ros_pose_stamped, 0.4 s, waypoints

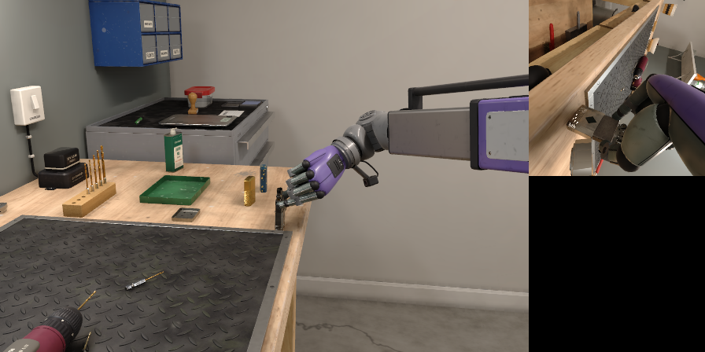R 56 -684 54, 58 -65 -50, 72 69 -6, 13, tips 15 21 122, 15 67 123, 7 33 70, -8 29 64, -17 31 56. Camera 616 25 368, -56 -78 -28, -81 59 0
pose: {position: {x: 0.0559, y: -0.6835, z: 0.0538}, orientation: {x: 0.325, y: 0.801, z: -0.221, w: 0.451}}
gripper: {position: 0.0134}
thumb: {thumb_x: 0.0149, thumb_y: 0.0212, thumb_z: 0.1218}
index: {index_x: 0.0151, index_y: 0.0667, index_z: 0.1227}
middle: {middle_x: 0.0068, middle_y: 0.0325, middle_z: 0.0698}
ring: {ring_x: -0.0075, ring_y: 0.0286, ring_z: 0.0637}
little: {little_x: -0.0170, little_y: 0.0312, little_z: 0.0564}

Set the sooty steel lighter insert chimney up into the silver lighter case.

pose: {position: {x: 0.0557, y: -0.6836, z: 0.0528}, orientation: {x: 0.325, y: 0.802, z: -0.221, w: 0.451}}
gripper: {position: 0.0158}
thumb: {thumb_x: 0.0143, thumb_y: 0.0198, thumb_z: 0.1218}
index: {index_x: 0.0150, index_y: 0.0687, index_z: 0.1228}
middle: {middle_x: 0.0067, middle_y: 0.0325, middle_z: 0.0698}
ring: {ring_x: -0.0076, ring_y: 0.0286, ring_z: 0.0629}
little: {little_x: -0.0164, little_y: 0.0311, little_z: 0.0576}
